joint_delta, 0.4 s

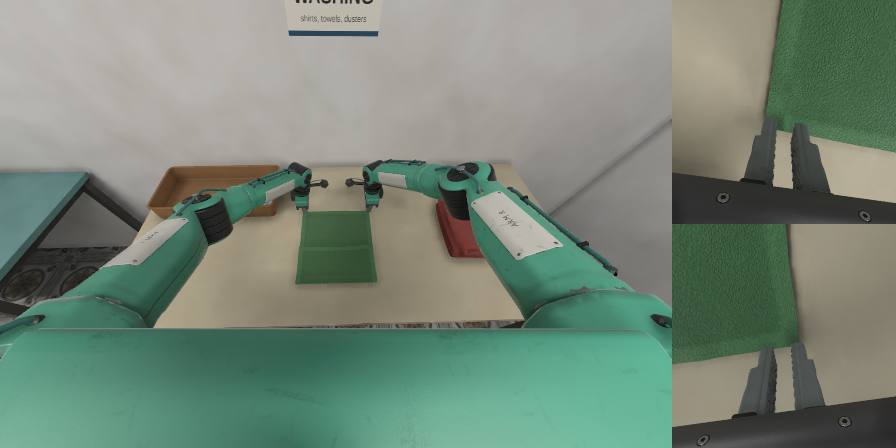R joints 73 6 -122 37 107 -54 -61, 742 -139 850, 4 0 -100, 100 3 4, 14. L joints 62 10 -85 39 70 -67 -55, 735 134 846, 4 1 -100, -100 -4 -4, 14. Torso joints 826. Base. Head 0 55. Camera 130 0 1606, 57 0 -82, 0 -100 0

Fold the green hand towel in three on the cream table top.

R504500494503506501501500 L504503491504509501502500 T479 B500500500
